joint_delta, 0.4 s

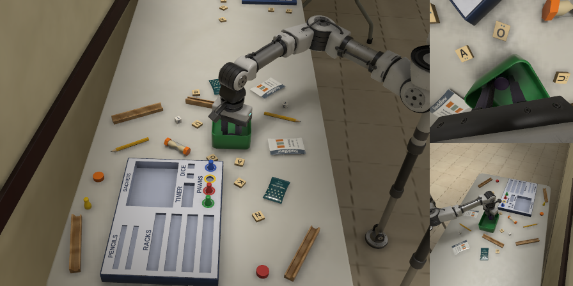R joints 45 96 -90 93 97 -90 -18, 782 18 30, 0 0 -100, 92 -39 -1, 30. Torso joints 472. Base. Camera 797 1136 1056, 2 -73 -69, -100 -4 1

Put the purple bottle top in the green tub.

R500490493502489507501497 B500500500
